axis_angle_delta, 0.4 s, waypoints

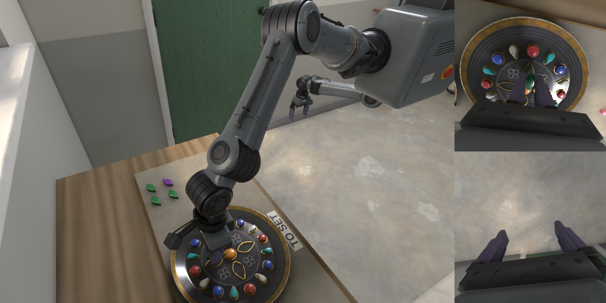R 528 -81 577, 0 0 -100, 0 100 0, 94. L -169 801 836, 0 0 -100, 100 -2 0, 22. Base. Camera -474 922 1410, 68 -36 -64, -47 -88 -1

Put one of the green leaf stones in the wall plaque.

right position: 0.0 0.0 0.0; rotation: -0.88 -0.48 -0.06 0.1
left position: -0.4 0.4 -0.6; rotation: 0.86 0.51 0.02 0.3; gripper: 1.9
base: 0.0 0.0 0.0
